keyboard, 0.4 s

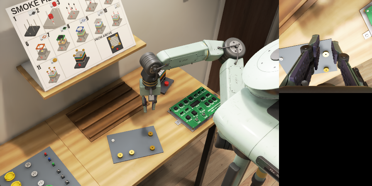R 50 1052 949, 1 100 1, 100 -1 5, 23. Base. Camera 1164, 0 71 70, 100 -1 0

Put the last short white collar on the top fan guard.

> a73 f21 s59
